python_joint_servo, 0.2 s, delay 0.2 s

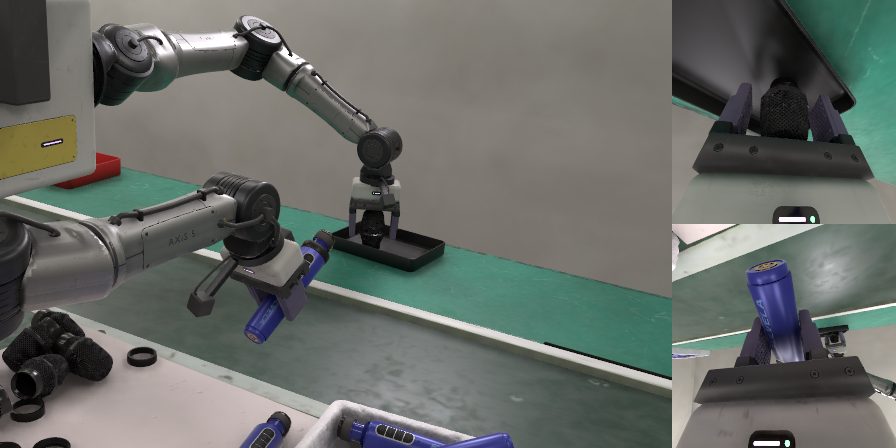R joints 75 18 -87 102 75 -61 1, 471 87 134, 6 50 -87, -99 12 0, 36. L joints 41 94 -72 90 93 -60 114, 329 660 41, 0 0 -100, -88 -47 0, 72. Torso joints 279. Camera 985 -750 581, -44 84 -32, 87 48 7
right.servo_j([1.311, 0.312, -1.519, 1.781, 1.315, -1.069, 0.011])
right.gripper.move(0.036)
left.servo_j([0.724, 1.634, -1.259, 1.572, 1.631, -1.040, 1.989])
left.gripper.move(0.072)
torso.move(0.279)

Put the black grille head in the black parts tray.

right.servo_j([1.319, 0.258, -1.547, 1.786, 1.285, -1.117, 0.082])
right.gripper.move(0.000)
left.servo_j([0.742, 1.671, -1.228, 1.606, 1.640, -1.089, 1.992])
